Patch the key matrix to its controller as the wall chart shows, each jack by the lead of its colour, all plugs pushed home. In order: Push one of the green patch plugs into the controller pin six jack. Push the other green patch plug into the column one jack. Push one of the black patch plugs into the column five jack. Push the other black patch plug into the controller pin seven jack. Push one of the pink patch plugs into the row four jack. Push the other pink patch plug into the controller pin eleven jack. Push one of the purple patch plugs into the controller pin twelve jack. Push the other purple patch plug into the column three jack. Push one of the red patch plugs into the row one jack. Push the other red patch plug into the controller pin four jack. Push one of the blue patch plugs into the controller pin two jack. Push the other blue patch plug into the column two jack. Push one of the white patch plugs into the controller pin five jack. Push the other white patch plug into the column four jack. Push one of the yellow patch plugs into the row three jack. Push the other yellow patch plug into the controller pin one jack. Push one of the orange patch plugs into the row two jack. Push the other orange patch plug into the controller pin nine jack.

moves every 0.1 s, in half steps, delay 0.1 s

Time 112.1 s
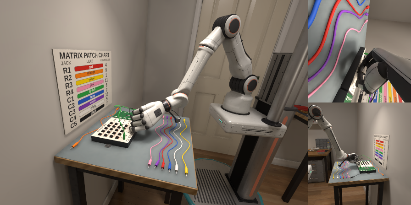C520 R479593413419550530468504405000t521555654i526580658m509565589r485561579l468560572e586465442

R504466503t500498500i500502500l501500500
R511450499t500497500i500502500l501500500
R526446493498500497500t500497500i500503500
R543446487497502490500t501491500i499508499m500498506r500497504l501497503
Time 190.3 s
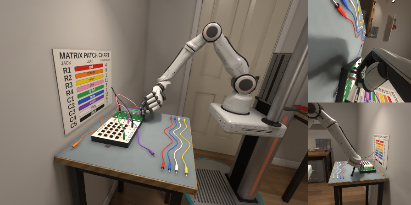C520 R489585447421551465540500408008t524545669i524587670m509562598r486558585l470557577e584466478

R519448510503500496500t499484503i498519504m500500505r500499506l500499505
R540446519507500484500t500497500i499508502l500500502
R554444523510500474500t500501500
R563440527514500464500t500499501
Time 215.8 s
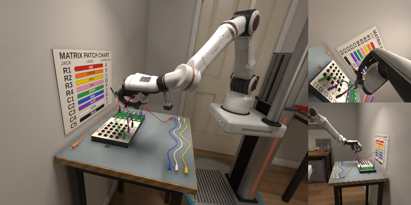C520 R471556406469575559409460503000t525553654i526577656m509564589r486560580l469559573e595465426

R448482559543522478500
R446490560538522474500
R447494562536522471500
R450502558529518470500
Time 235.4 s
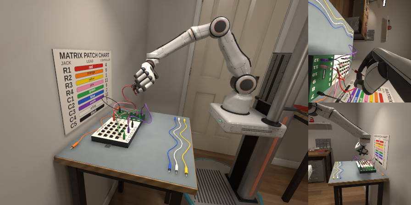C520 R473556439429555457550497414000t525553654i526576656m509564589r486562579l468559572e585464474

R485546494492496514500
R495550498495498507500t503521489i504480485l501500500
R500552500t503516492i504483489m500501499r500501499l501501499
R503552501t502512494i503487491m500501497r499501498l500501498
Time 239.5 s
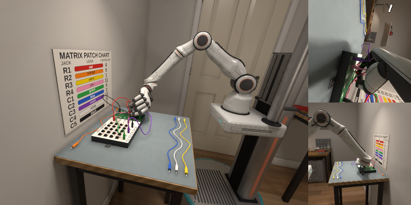C520 R472588439426549454552499414000t521554655i526577659m509564588r485561579l468560572e571480478

R507500501
R504492500
R502486499
R495486496497500502500
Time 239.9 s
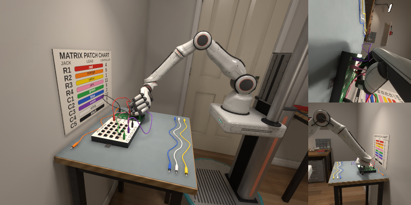C520 R472587439426549454552498414000t522554655i526577658m509564588r485561579l468560572e571479477

R493492495495500503500t505522488i504477485
Rt505518491i504481488m500501498r500501498l500501498
R500498500t504514494i503485491
Rt503513494i502486491m500500499r500501499l500500499
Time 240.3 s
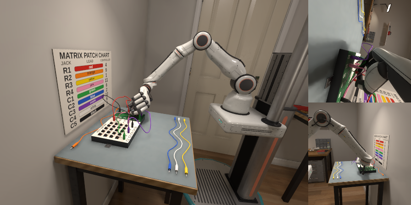C520 R471586438426547453552497415000t523554655i529576659m509565587r485562578l468561570e571480478

Rt503513494i500486491m500499501l501499501
hold
hold
Rm500500501r500499501l501500501
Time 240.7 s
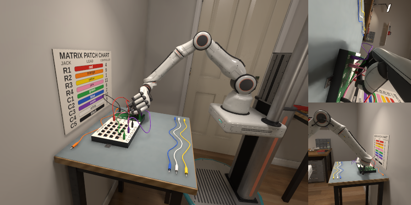C520 R471586438426547453552497415000t523553656i526577659m509564588r485562578l468560571e571480478

hold
hold
hold
hold
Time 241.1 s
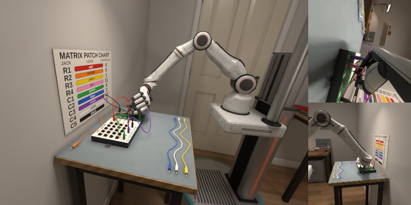C520 R471586438426547453552497415000t523553656i526577659m509564588r486561579l468560572e571480478

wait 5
R497500495499500498500
R495502491500500496500
R498506492500500496500
R503508496
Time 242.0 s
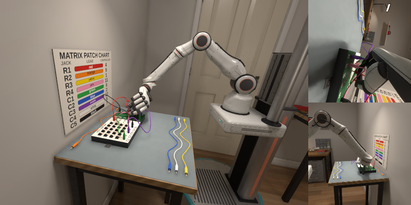C520 R470587437427549453552495415000t523553656i526577659m509564588r486561579l468560572e570481477

R504506503499500498500
R507502508
R509502511t503517491i503484490
R509502511t504519490i504481488
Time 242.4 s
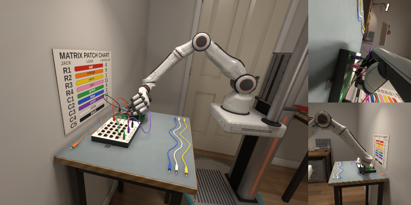C520 R471587438427549453552495415000t523553656i526577659m509564588r486561579l468560572e570481478

R509500511t504522488i504479486
R510500510t505524486i505477484
R509500504497500499500t505526485i505475483
R508500498i505475483
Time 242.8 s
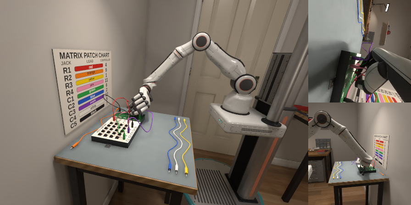C520 R472588440427549452552494415000t523553656i526576659m509564588r486561579l468560572e570481479

R505504497
R506506499t505527484i505474481
hold
hold
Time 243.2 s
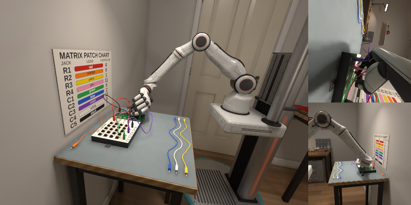C520 R473588439427549452552493415000t522553656i526577659m509564589r486561579l468560572e570481479

hold
R503504501
R504508503
R505512502
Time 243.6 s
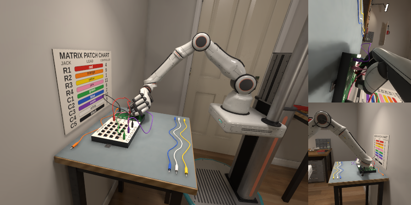C520 R473589439427549452552493415000t522553656i526577659m509564589r486561579l468560572e570482479

R507516501499500498500
R507518501
R509524500
R511526499499500498500
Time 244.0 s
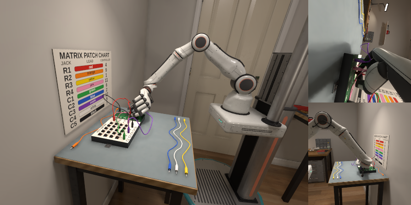C520 R473590439428550452551493414000t521554655i526577659m509564589r486561579l468560572e569483479

R511528499
R511526499497498499500
R512530498
hold
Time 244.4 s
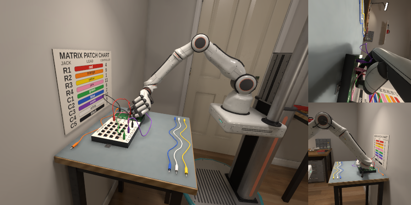C520 R473592440428550453551492414000t519554655i526577659m509565589r486561579l468560572e568484479

hold
hold
R510518497t509524488i505475484m500499501l501499501
R506508499499496503500t506510504i501491501m500498506r500499502l501498504
R504490500t500483518i497518515m499497511r500497509l502496506
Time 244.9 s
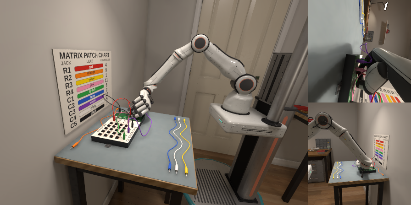C520 R473592440428551453551492414000t519554655i526577659m509564590r486561580l469559572e569483479

R503470501498498505500t498469519i496531516m499499509l500499508
R506456503499498503500t501465514i496534512m500500506l501499505
R520448512503498496500t502481505i497525505m500500509r500500503
R538446522508498486500t503495501i499509502m500500506r500500503l501500502
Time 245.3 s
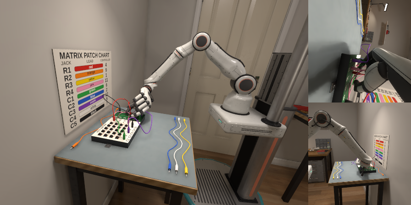C520 R475585441428551452551492415042t520523676i522609677m509562600r486558588l469556580e573477479

R549444530515496478500t501500500i500501500r500500503l500500502
R557440537521496468500t500499500i500497500r500500503l500500502
R562436537524496461500i500498500l500500502
R560426533526492460500r500499502l501500502
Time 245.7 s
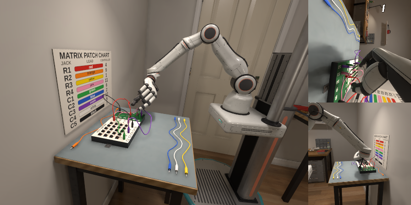C520 R486574448441569459552493415046t521520676i521614678m509562606r486558592l469556583e584466477

R556418526524486461500
R550412516524478466500l501499501
R547410510525472470500
R549420505526468469500
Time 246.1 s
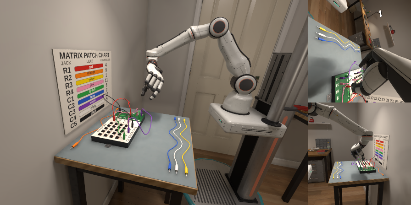C520 R499557453466588468560494420046t521520676i521613678m509562606r486557594l470556585e590461473

R553436505529466470500
R555462504532464471500
R556486506534464474500
R555514504535464476500
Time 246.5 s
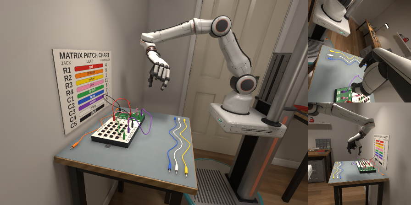C520 R512546455491598484578497437046t521520676i521613678m509562606r486557594l470555585e588461467

R557536503537464477500
R557560503538466481500
R557580503537468484500
R554592502534470488500
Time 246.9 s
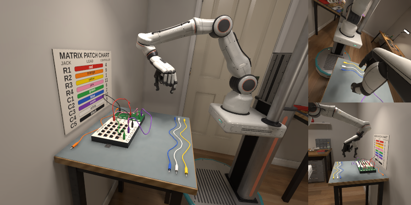C520 R525556458507599512591499459046t521520676i521613678m509562606r486557594l470555585e586463459

R549598502531474490500
R543598503526478493500
R536598503523480496500
R526588501515486498500
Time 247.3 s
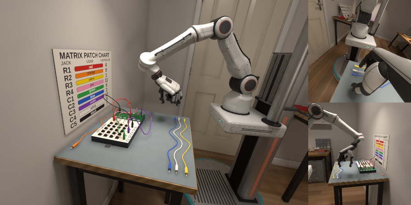C520 R535578459510593535597499476046t521520676i521613678m509562606r486557594l470555585e581467451

R516574500507492501500
R509550500
R504528500
R503510501498500501500
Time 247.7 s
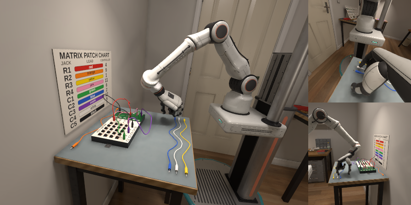C520 R537593460508591542598500481046t521520676i521613678m509562606r486557594l470555585e577472449

hold
hold
hold
R497502504
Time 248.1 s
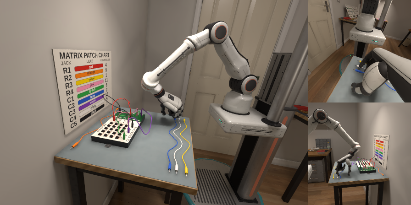C520 R537593460508591541598500481046t521520676i521613678m509562606r486557594l470555585e577472449

R497506506
R497514506
R496518505
R490514506
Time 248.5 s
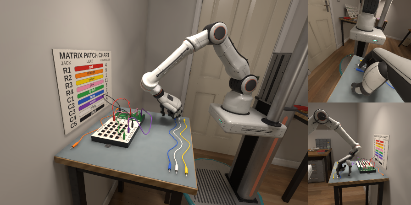C520 R536596461508591541598499481046t521520676i521613678m509562606r486557594l470555585e575474449

R481508506
R474504507
R467502507
R465502508i500498500
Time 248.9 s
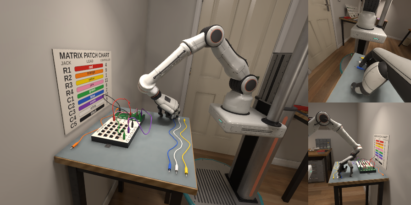C520 R531597462509591541598499481046t522521676i521614678m509562606r486557594l470555585e571478449

R470500508
R485496506
R501490502501498502500i500497500
R523488496501492502500
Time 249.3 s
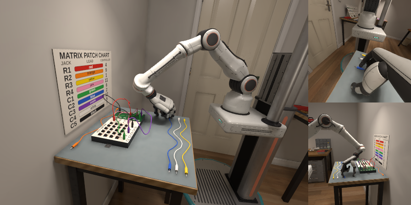C520 R526597463509591541598499481046t522520676i521613678m509562606r486557594l470555585e570480450

R540488494501490502500i500499500
R540492494500490500500i500501500
R529496495500492500500
R518500499
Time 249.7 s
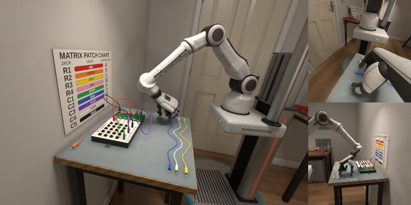C520 R533595461505591542599500489046t521520676i521612678m509562606r486557594l470555585e575474448

hold
R501498502
hold
Rt500501499i500498495
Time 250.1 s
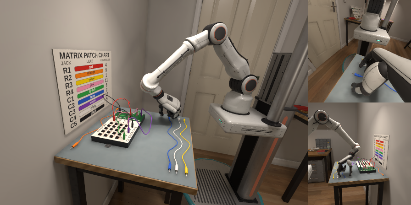C520 R534595461505590542599500489046t521520676i521613678m509562606r486557594l470555585e575473448

R503504501500498500500t501506492i501492485
R504508500504498500500t501511483i502489480
R504512500506498499500t501508484i502490485
R503514501507496501500t500502491i502490493
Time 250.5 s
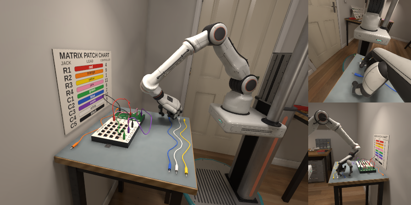C520 R535597461505589545600500490029t523531661i523600658m509562606r486557594l470555585e574475447

R505516502509494500500t501504493i501490499
R507516501507496501500t501510495i501490500
R503516501504498500500t501510496i500495500
R503516501t501508499i500496500
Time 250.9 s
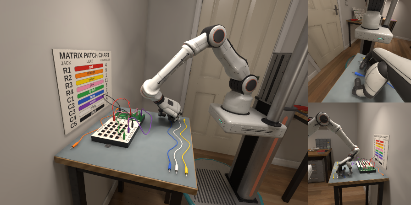C520 R535601461504587550600500493015t524539654i525589657m509562606r486557594l470555585e572477444

R503514501t501505500i500498500
R503508501t500501500
R501504502t500502500
Rt500503500
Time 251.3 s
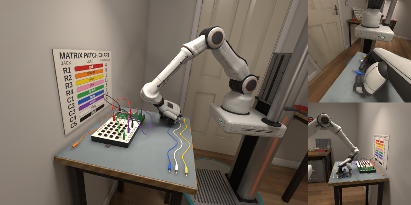C520 R535603461504587550600500493010t524543654i525588657m509562606r486557594l470555585e571479444

Rt501504499i501495498m500500498r500500499l500500499
Rt501508497i502490496m500499495r500500496l501500496
Rt501513494i503485493
Rt502519491i504481490m500500495r500500496l501501496
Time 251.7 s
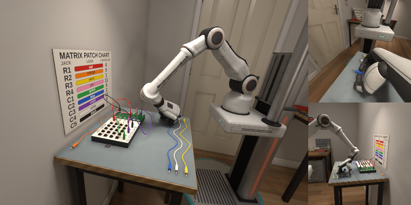C520 R535603461504587550600500493000t525551652i527579653m509561601r486557590l470555581e571479444

R503498501t502518492i503483491m500500495r500500496l501501496
Rt502515494i500486493r500500496
Rt502511495i496489495m500500496r500501496l500501497
Rt503507497i498492496m500500496r500501496l500501497
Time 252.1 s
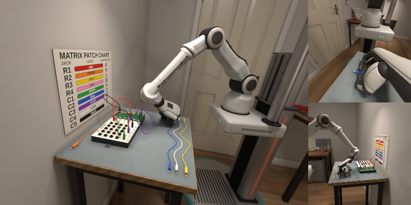C520 R535603461504587550600500493000t524553653i528577655m509562595r486557585l470557577e571479444

Rt502506497m500500496r500501496l500501497
R501496502i500494497m500500496r499501496l500501497
R501490502m500501497l500501497
R501478502t502509497i502491497m500502498r499502498l500501498
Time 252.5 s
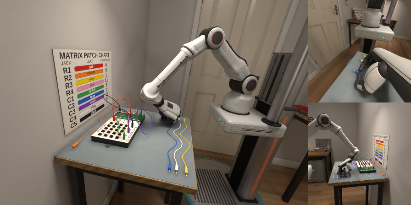C520 R535602461504587550600500493000t525552653i526578655m509562590r486558581l469558573e572478444

R503468501
R503468501
R501474502t502511496i501489495m500501499r500502499l500501500
R501484502i501489494
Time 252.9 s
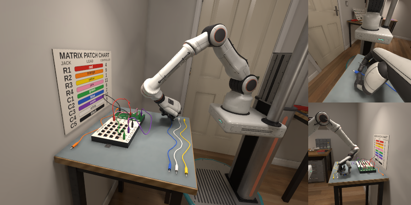C520 R535596461503587550600500493000t525552654i526577656m509564589r486560580l469559572e574475445

Rt502511495
hold
hold
R494490501497504502500
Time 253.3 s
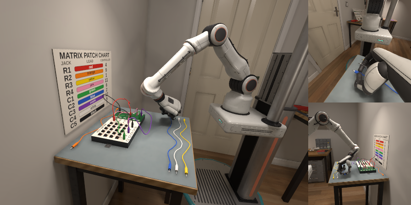C520 R535596461504587550600500493000t525552654i526577656m509564589r486561579l468560572e575475445

R484478500491508500500
R471460498482516501500t502512494i502488493
R459448496477524504500
R446438494469530506500t503515493i503486491
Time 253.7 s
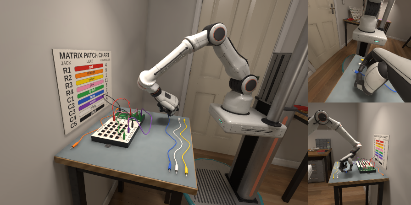C520 R528587459508593536598500479000t525553654i526577656m509564589r486561579l468560572e575473450

R439434493465534508500t503517492i503484490
R437434494465536511500t503519490i504482488
R439440493464538513500t504521488i504479486
R439446493466538517500t504523487i503477484
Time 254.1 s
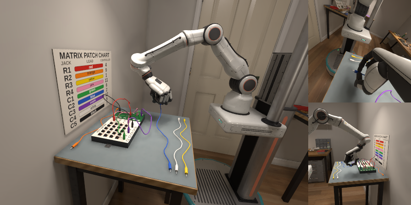C520 R513573456505600507588499453000t525553654i526577656m509564589r486561579l468560572e574473460

R439450493467536519500
R441454492468536520500
R441456492470536524500
R442460491472538527500
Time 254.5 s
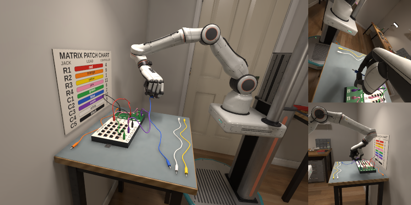C520 R501565453491599488575498434000t525553654i526577656m509564589r486561579l468560572e576471467

R444466490473538529500
R444470490474536531500
R443474488475536532500
R443478488477538533500
